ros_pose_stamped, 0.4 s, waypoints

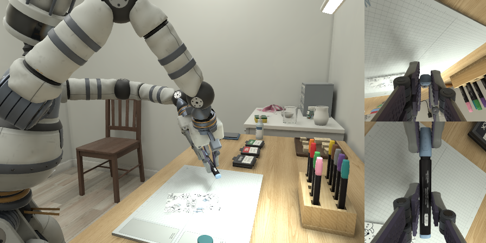R 485 -222 80, 32 32 -89, 94 -23 25, 16. L 505 -133 85, 3 -71 -70, 94 -21 25, 15. Camera 134 -837 339, 38 90 -19, 92 -39 -2
right_pose: {position: {x: 0.4851, y: -0.2218, z: 0.0803}, orientation: {x: -0.749, y: -0.621, z: -0.229, w: 0.022}}
right_gripper: {position: 0.0155}
left_pose: {position: {x: 0.5050, y: -0.1328, z: 0.0851}, orientation: {x: 0.748, y: 0.538, z: -0.215, w: 0.323}}
left_gripper: {position: 0.0151}

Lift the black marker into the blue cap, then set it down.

right_pose: {position: {x: 0.4892, y: -0.2027, z: 0.0840}, orientation: {x: -0.748, y: -0.622, z: -0.231, w: 0.021}}
right_gripper: {position: 0.0002}
left_pose: {position: {x: 0.5051, y: -0.1326, z: 0.0850}, orientation: {x: 0.748, y: 0.538, z: -0.215, w: 0.323}}
left_gripper: {position: 0.0000}
